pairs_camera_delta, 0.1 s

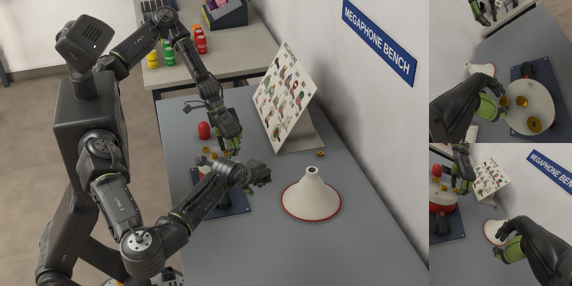R 114 128 1435, 20 67 71, 55 -68 49, 19, tips 15 30 124, 24 64 125, 6 64 125, -10 40 66, -21 39 59. L 43 26 1716, 8 80 59, -59 -44 68, 30, tips 15 -24 125, 24 -69 125, 6 -70 125, -10 -40 66, -21 -39 59. Base. Camera 1163, -8 -80 -59

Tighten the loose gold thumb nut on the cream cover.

R: position x=+0 y=+0 z=+0 grip=+1 thumb thumb_x=+0 thumb_y=+0 thumb_z=+0 middle middle_x=+0 middle_y=+0 middle_z=+0 ring ring_x=+0 ring_y=+0 ring_z=+0 little little_x=+1 little_y=+0 little_z=-1 | L: position x=-1 y=+1 z=+0 rotation rx=-1.1 ry=-10.3 rz=-6.9 grip=-1 thumb thumb_x=+0 thumb_y=+0 thumb_z=+0 index index_x=-1 index_y=-1 index_z=+0 ring ring_x=+0 ring_y=+0 ring_z=+0 little little_x=+0 little_y=+0 little_z=+0 | base forward=+0 left=+0 turn_left=+0.0
